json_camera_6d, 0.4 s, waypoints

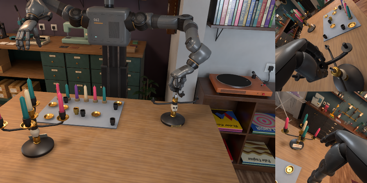R -544 -236 1120, 8 95 29, -18 30 -94, 96, tips 17 -13 122, 29 106 123, 6 107 125, -18 107 121. L 206 -19 1145, -5 90 44, 96 -8 27, 21, tips 16 -27 123, 25 -64 124, 6 -65 125, -13 -42 57. Camera 1557, 3 -90 -44
{"right": {"position": [-0.544, -0.236, 1.120], "rotation": [0.981, -0.023, -0.191, -0.176, 0.298, -0.938], "gripper": 0.096, "thumb": [0.017, -0.013, 0.122], "index": [0.029, 0.106, 0.123], "middle": [0.006, 0.107, 0.125], "ring": [-0.018, 0.107, 0.121]}, "left": {"position": [0.206, -0.019, 1.145], "rotation": [-0.273, -0.438, 0.857, 0.961, -0.077, 0.267], "gripper": 0.021, "thumb": [0.016, -0.027, 0.123], "index": [0.025, -0.064, 0.124], "middle": [0.006, -0.065, 0.125], "ring": [-0.013, -0.042, 0.057]}}

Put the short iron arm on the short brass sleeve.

{"right": {"position": [-0.544, -0.236, 1.121], "rotation": [0.982, -0.018, -0.189, -0.175, 0.302, -0.937], "gripper": 0.096, "thumb": [0.017, -0.013, 0.122], "index": [0.029, 0.106, 0.124], "middle": [0.006, 0.107, 0.125], "ring": [-0.018, 0.107, 0.121]}, "left": {"position": [0.212, -0.018, 1.146], "rotation": [-0.277, -0.436, 0.857, 0.960, -0.083, 0.268], "gripper": 0.007, "thumb": [0.018, -0.046, 0.118], "index": [0.024, -0.056, 0.122], "middle": [0.006, -0.055, 0.121], "ring": [-0.013, -0.042, 0.057]}}
